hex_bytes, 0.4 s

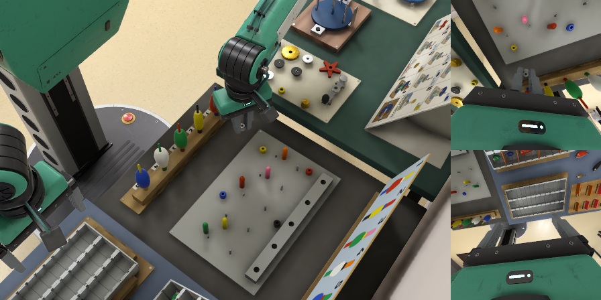R -274 734 311, 0 100 0, -61 0 -79, 110. L 22 952 652, 1 100 0, -92 0 -39, 14. Base. Camera 1797, -1 85 53, 100 2 0

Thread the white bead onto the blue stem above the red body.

8008008008008008000005F38766208117F4487FFF800800800
